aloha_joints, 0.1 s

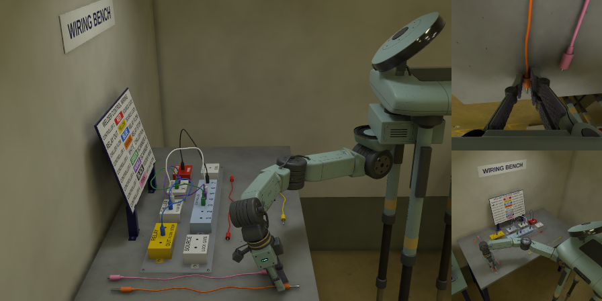R joints -29 97 -89 45 -67 107 77, 570 510 25, -35 -11 -93, 3 -99 11, 14. Torso joints 597. Base. Camera 634 1673 877, 6 -93 -37, -100 -5 -3
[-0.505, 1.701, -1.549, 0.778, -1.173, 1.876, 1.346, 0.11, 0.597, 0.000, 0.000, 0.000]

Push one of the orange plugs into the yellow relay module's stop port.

[-0.467, 1.771, -1.537, 0.867, -1.186, 1.866, 1.386, 0.00, 0.597, 0.000, 0.000, 0.000]
